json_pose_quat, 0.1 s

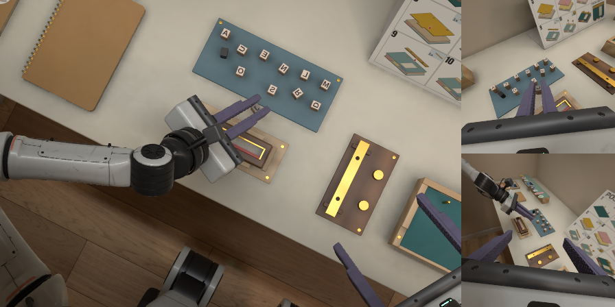R 391 -78 252, 42 69 -59, 85 -52 -1, 128. L 488 168 76, 68 -33 -65, -44 -90 0, 14. Base. Camera 306 126 1303, 8 4 -100, 46 -89 0
{"right": {"position": [0.391, -0.078, 0.252], "rotation": [0.223, -0.780, -0.433, -0.393], "gripper": 0.128}, "left": {"position": [0.488, 0.168, 0.076], "rotation": [0.095, 0.885, -0.204, 0.408], "gripper": 0.014}, "base": [0.000, 0.000, 0.000]}

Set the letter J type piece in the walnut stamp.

{"left": {"position": [0.479, 0.163, 0.075], "rotation": [0.126, 0.866, -0.273, 0.400], "gripper": 0.011}}
